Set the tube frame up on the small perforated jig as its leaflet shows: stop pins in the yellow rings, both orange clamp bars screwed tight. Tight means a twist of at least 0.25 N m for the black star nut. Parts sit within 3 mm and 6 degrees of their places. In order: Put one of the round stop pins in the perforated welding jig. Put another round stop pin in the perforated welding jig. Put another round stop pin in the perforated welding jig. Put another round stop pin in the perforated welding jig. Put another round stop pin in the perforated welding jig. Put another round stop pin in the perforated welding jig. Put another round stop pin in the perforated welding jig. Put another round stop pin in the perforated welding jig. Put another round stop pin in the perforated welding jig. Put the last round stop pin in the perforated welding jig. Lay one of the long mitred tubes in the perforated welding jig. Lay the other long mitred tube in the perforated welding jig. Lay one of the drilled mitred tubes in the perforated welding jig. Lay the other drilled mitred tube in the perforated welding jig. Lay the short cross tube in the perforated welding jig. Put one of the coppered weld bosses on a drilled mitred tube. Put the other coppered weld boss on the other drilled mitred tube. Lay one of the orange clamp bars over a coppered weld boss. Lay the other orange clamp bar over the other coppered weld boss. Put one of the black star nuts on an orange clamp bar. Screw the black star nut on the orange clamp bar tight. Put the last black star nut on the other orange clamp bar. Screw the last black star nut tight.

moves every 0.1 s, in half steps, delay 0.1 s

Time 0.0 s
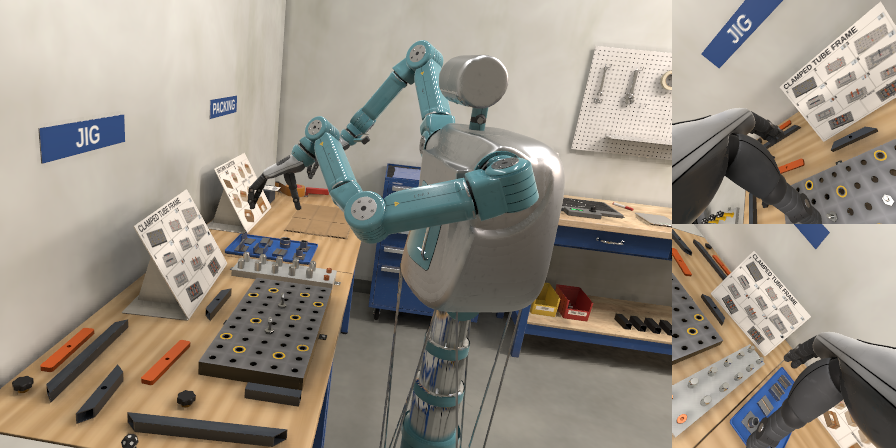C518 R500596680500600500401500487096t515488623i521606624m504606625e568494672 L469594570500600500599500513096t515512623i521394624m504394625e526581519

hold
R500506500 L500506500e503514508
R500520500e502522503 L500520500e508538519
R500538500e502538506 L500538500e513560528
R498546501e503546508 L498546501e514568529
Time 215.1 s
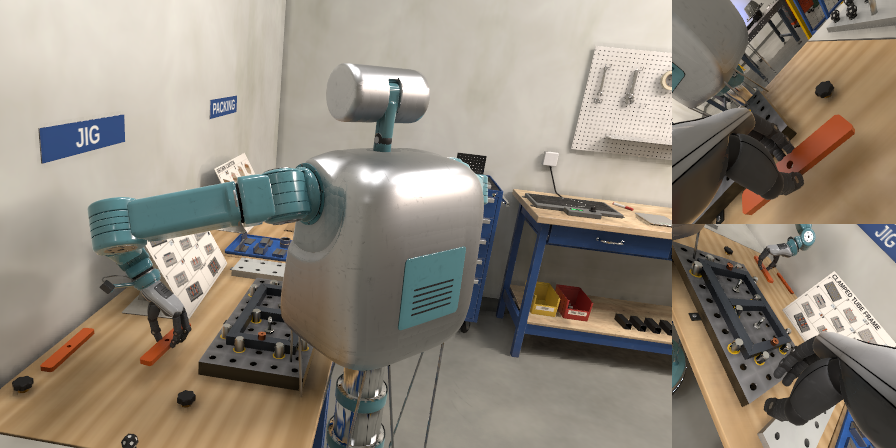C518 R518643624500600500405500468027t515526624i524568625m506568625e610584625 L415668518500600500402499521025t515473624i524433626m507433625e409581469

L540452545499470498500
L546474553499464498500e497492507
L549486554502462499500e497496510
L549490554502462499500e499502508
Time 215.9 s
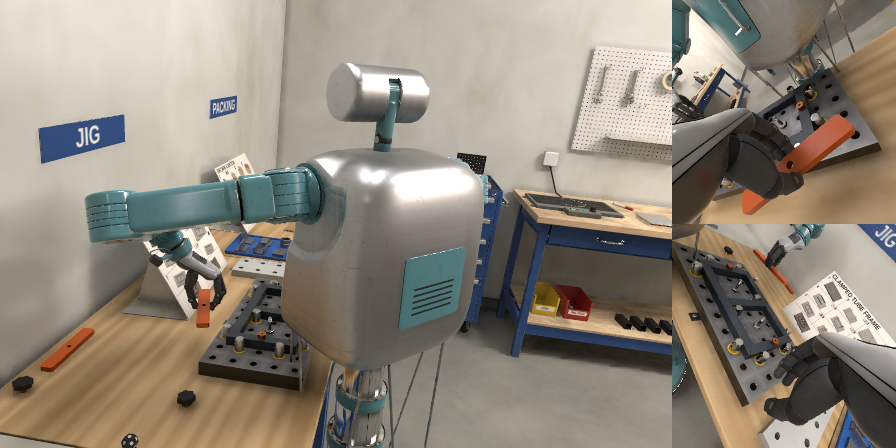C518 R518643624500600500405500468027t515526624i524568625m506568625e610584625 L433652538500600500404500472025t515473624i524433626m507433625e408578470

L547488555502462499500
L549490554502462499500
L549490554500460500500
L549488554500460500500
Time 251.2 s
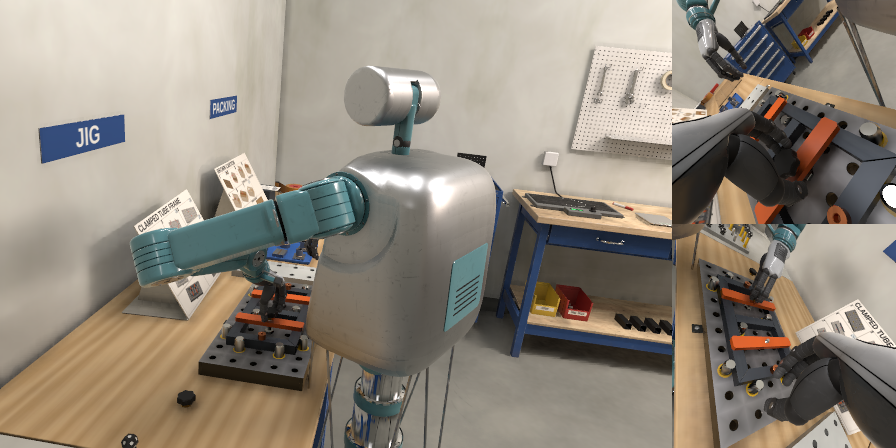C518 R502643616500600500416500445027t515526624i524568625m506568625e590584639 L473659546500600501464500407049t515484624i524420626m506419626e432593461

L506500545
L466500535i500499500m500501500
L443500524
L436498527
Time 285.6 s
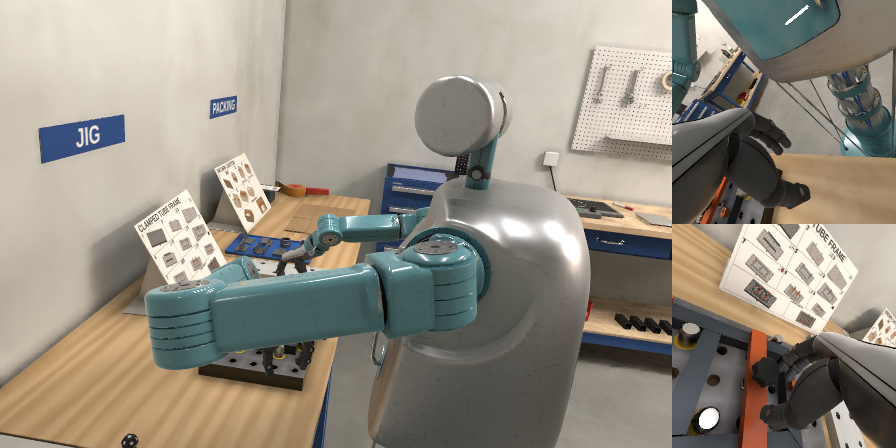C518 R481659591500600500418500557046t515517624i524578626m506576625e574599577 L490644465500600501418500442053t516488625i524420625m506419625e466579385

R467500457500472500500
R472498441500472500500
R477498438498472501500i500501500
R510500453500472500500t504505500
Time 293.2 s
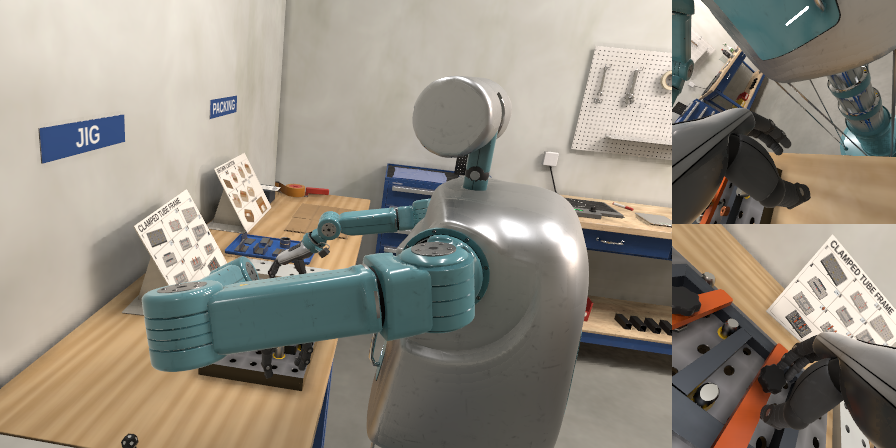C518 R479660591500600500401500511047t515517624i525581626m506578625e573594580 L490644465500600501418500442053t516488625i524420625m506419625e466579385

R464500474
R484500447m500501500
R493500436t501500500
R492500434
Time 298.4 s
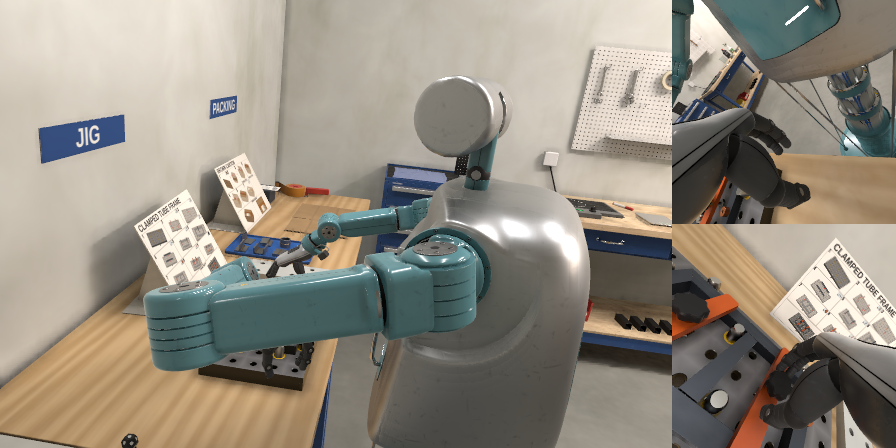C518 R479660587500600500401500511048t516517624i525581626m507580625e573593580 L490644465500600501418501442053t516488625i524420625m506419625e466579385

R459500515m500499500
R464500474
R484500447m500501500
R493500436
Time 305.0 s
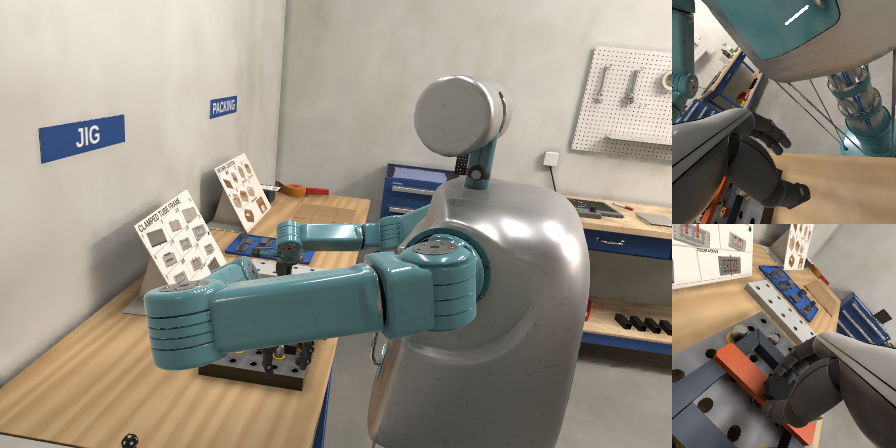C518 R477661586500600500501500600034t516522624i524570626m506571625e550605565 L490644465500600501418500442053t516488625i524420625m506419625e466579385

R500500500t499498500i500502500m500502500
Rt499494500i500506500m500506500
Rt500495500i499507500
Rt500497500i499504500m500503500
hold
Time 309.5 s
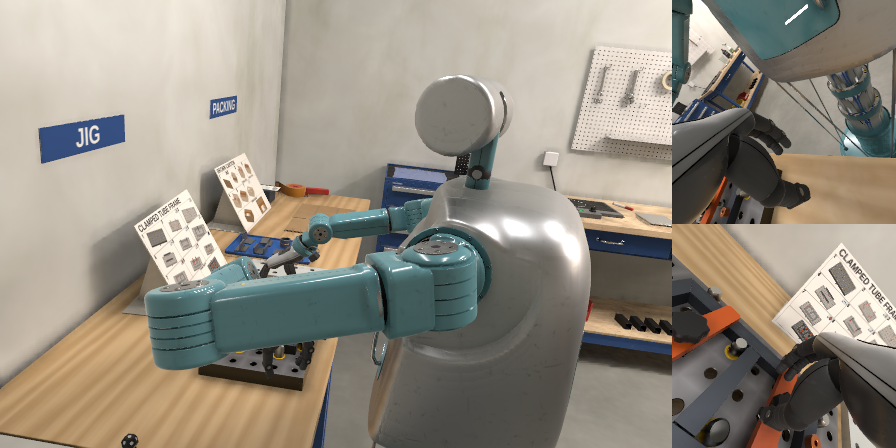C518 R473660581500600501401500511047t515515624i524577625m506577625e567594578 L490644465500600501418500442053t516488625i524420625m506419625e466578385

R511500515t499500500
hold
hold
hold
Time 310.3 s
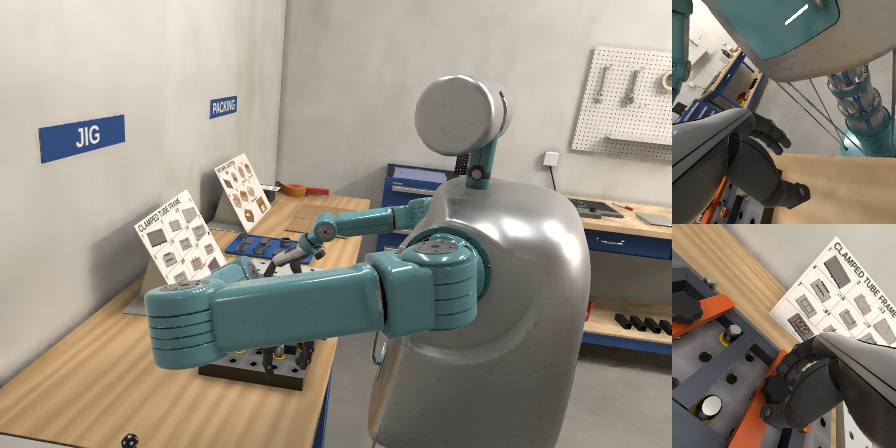C518 R477660586500600500401500511044t516518624i524576625m506576625e570593579 L490644465500600501418500442053t516488625i524420625m506419625e466578385

Rt499504500i500496500m500496500
Rt499499500i500496500m500496500
Rt499500500i500501500m500501500
Rt501513498i499495499m500495499
Rt502525493i499490497m500490496
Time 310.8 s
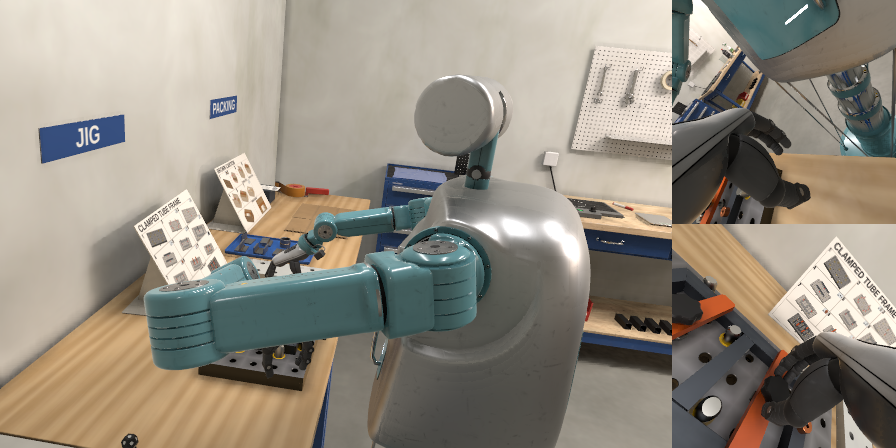C518 R476660586500600500401500511036t515520625i524571625m506571625e570593579 L490644465500600501418500442053t516488625i524420625m506419625e466578385

Rt503531490i498485496m499486495
Rm499486495
R500500500500510500500t502530490i498484496m499485495
R500500500500526500500
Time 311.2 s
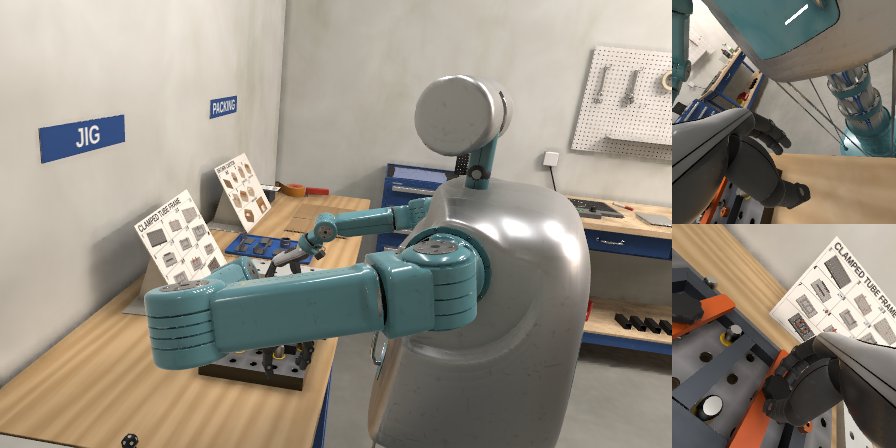C518 R477661586500600500401500512032t516524624i523570625m506570625e570593579 L490644465500600501418500442053t516488625i524420625m506419625e466578385

R498500501500536500500t503530490
R498500501500540500500
R501500502500540500500
R501500502500540500500
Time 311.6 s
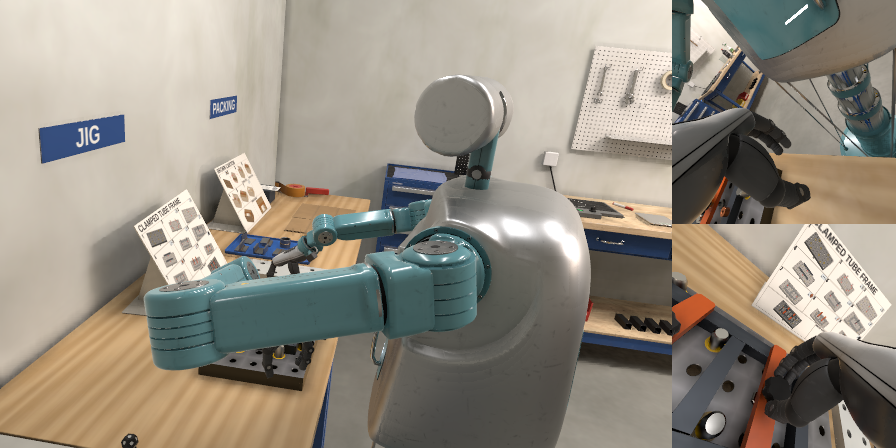C518 R477661586500600500407500536031t512523624i524569625m506571625e570595579 L490644465500600501418500442053t516488625i524420625m506419625e466578385

R501500502500540500500t507530489i498486496m500484494
R501500502500542500500e485508493
R500500503500534500500t510530490
R501500502502524499500
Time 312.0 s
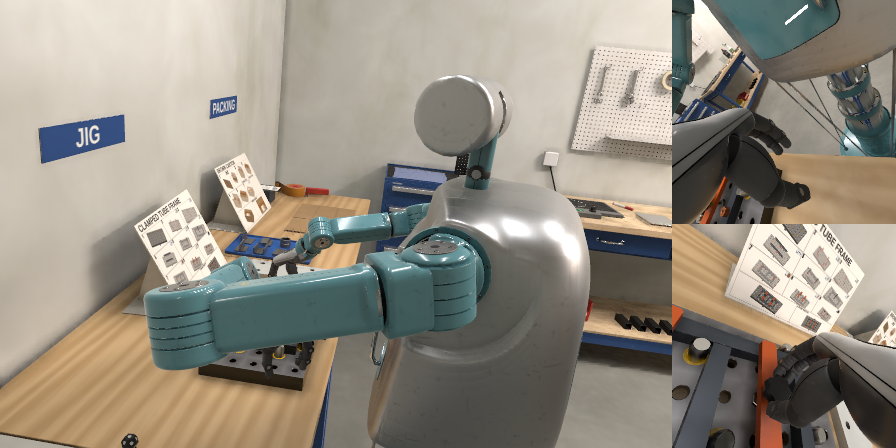C518 R476661586500600500421500561031t511524624i525569625m507571625e568597577 L490644465500600501418500442053t516488625i524420625m506419625e466578385

R501500502502518499500
R501500502499514498500
R501500502499514498500t512530490i497486496
R501500502500516500500
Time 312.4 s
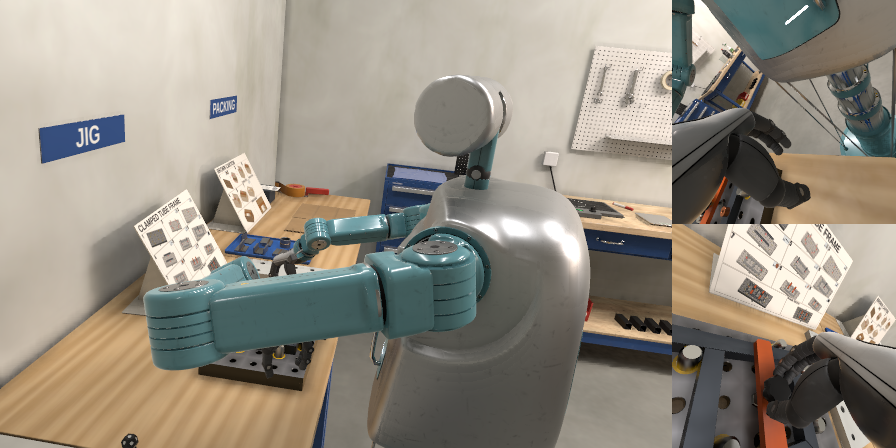C518 R476661586500600500428500570031t510524624i525568625m507571625e566599576 L490644465500600501418500442053t516488625i524420625m506419625e466578385

R500500500500498500500
Rt513531489
hold
hold
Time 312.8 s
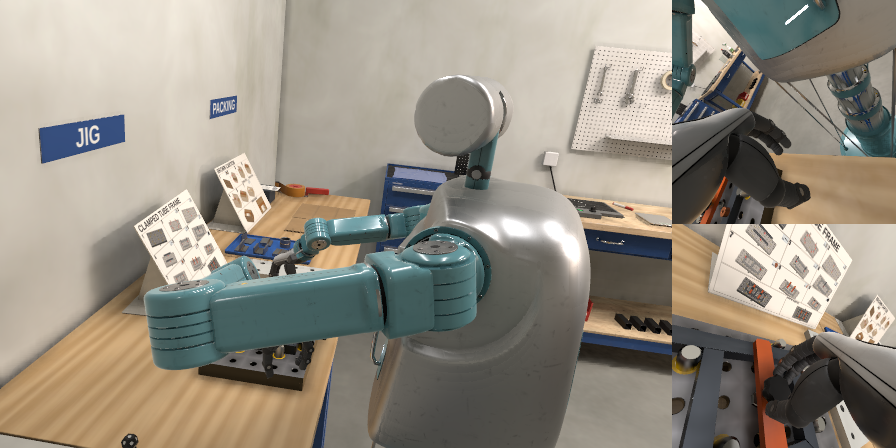C518 R477661586500600500428500570031t512524624i525568625m507570625e566599576 L490644465500600501418500442053t516488625i524420625m506419625e466578385

Rt513531489
Rt510524493i497489497m499488496
Rt504508499i499496499m500496499
Rt500499500i500501500m500501500
Rt500499500i500501500m500501500
Rt500499500i500502500m500502500
Rt500498500i500502500m500502500
Rt501494500i500506500m500505500
Rt502489500i499511500m500510500
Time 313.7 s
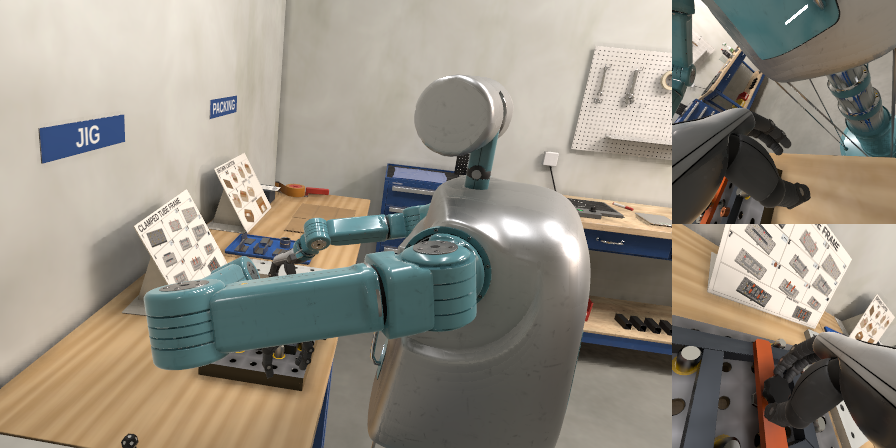C518 R476661586500600500429500570037t511520624i526572625m507574625e566599576 L490644465500600501418500442053t516488625i524420625m506419625e466578385

Rt503486500i499515500m500515500
Rt502486500i499515500m500515500
Ri499510500m500509500
Rt501495500
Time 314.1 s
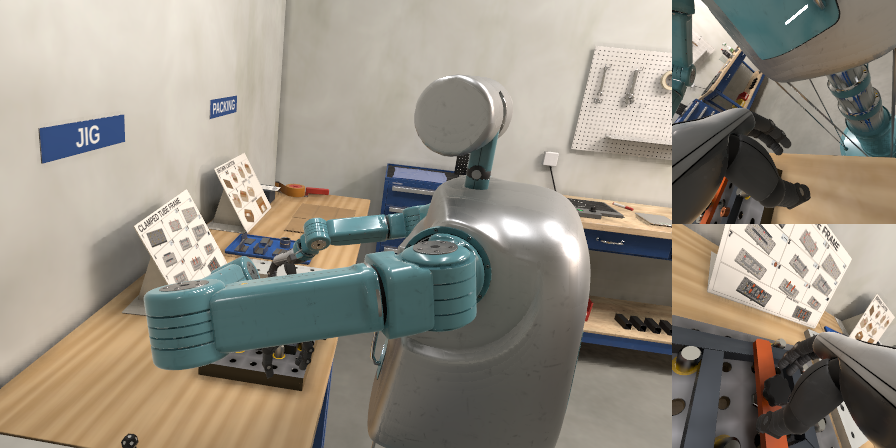C518 R476661586500600500429500570070t514505624i525589625m507590625e566599576 L490644465500600501418500442053t516488625i524420625m506419625e466578385

hold
hold
R500496500
R500472500
R501448504
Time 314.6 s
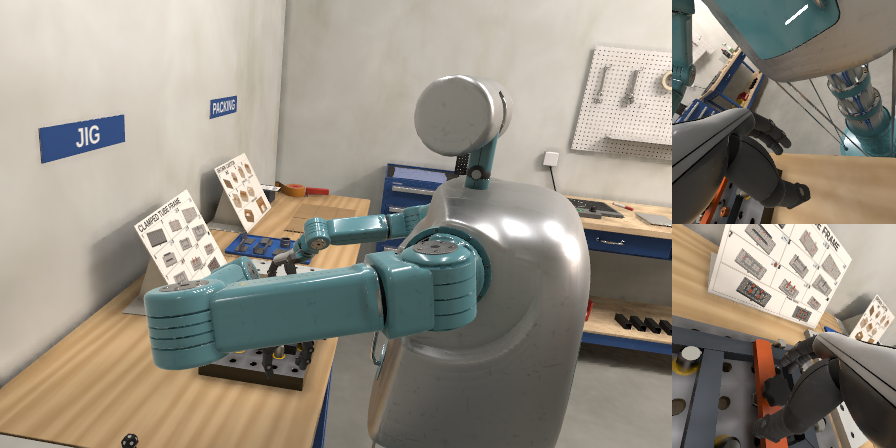C518 R476660586501600500429500570075t515501624i524592625m507592625e566599576 L490644465500600501418500442053t516488625i524420625m506419625e466578385

R504440522
R506446545
R510456575
R509466595
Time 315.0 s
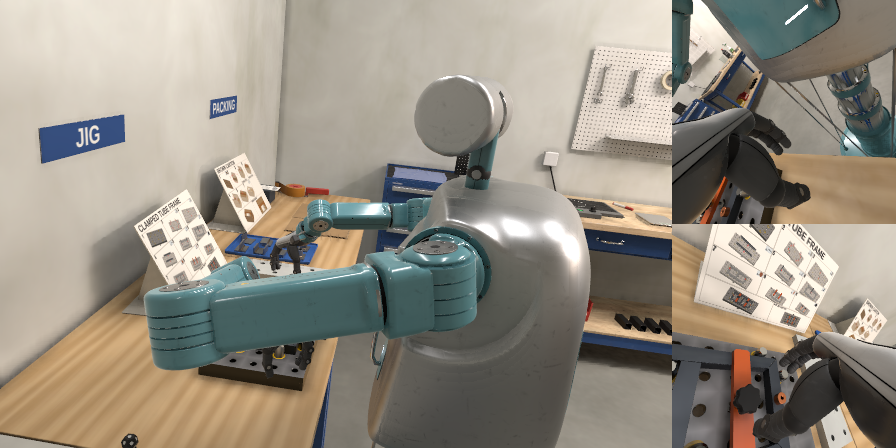C518 R477648593500600500429500570075t515501624i524592625m507592625e568594578 L490644465500600501418500442053t516488625i524420625m506419625e466578385

R511472603
R512472605
R513474604
R512474602
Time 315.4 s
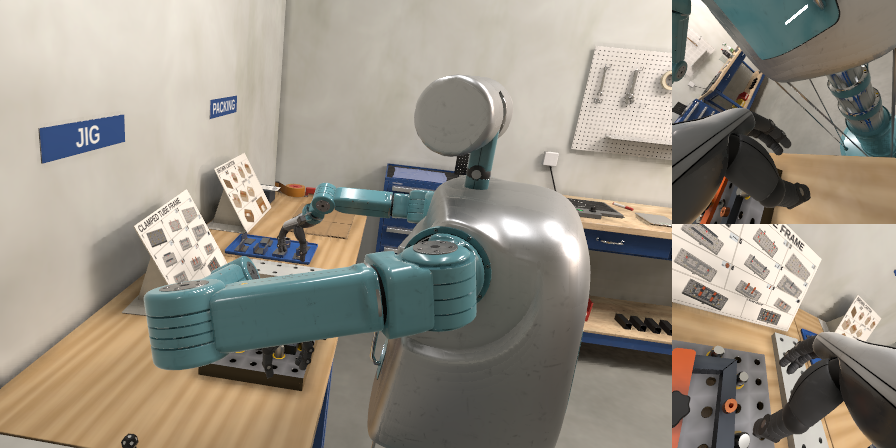C518 R479643612501600500429501570075t515501624i524592625m507592625e568589580 L490644465500600501418500442053t516488625i524420625m506419625e466578385

R511476593
R508478583
R507482564
R504486546
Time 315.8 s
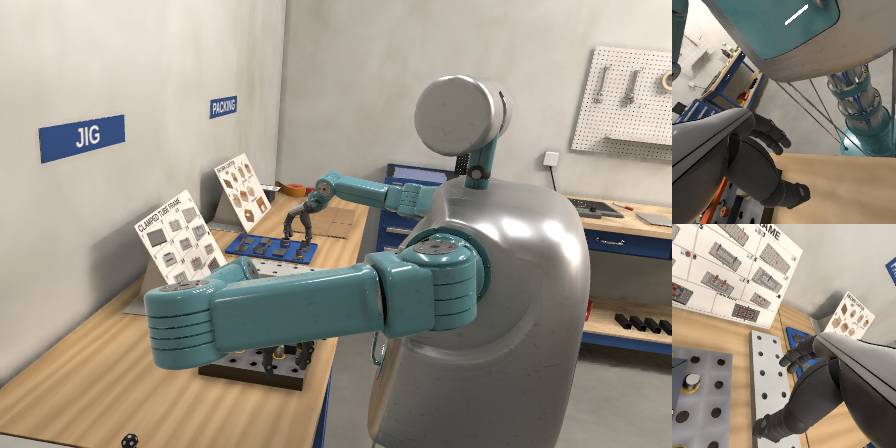C518 R482637634500600499429501570075t515501624i524592625m507592625e562586580 L490644465500600501418500442053t516488625i524420625m506419625e466578385

R504494526
hold
hold
R500500500
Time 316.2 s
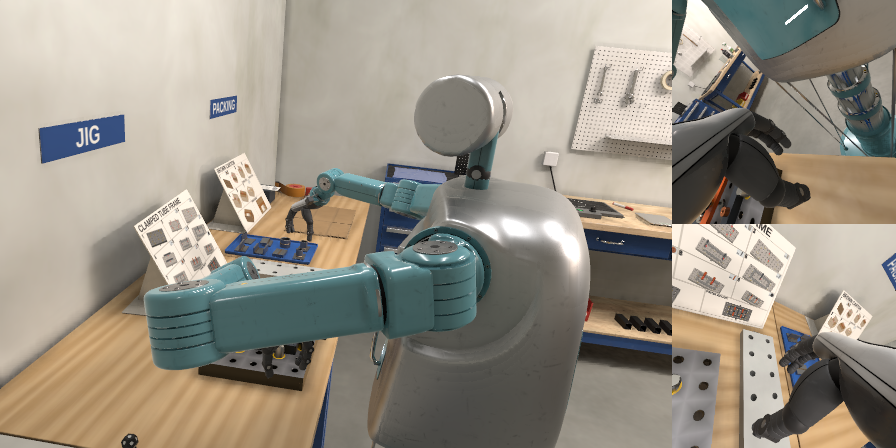C518 R482636638500600500429500570075t515501624i524592625m507592625e558584579 L490644465500600501418500442053t516488625i524420625m506419625e466578385

hold
hold
hold
hold
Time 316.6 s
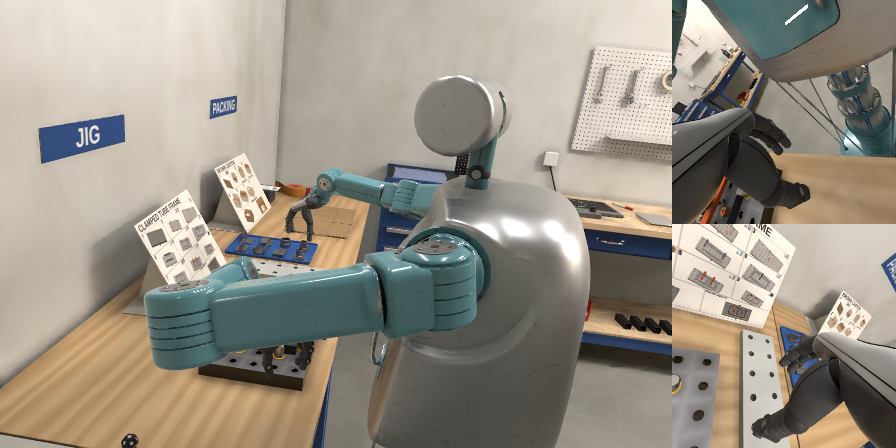C518 R482636638500600500429500570075t515501624i524592625m507592625e558584579 L490644465500600501418500442053t516488625i524420625m506419625e466578385

hold
hold
hold
hold
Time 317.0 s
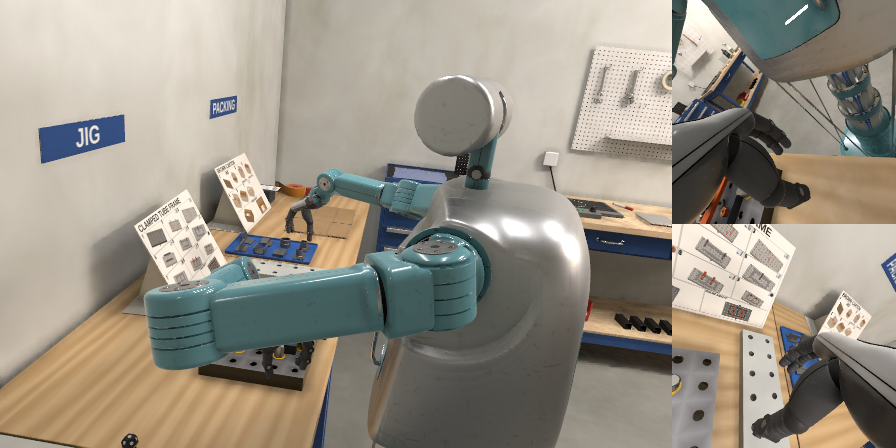C518 R482636638500600500429500570075t515501624i524592625m507592625e558584579 L490644465500600501418500442053t516488625i524420625m506419625e466578385

done
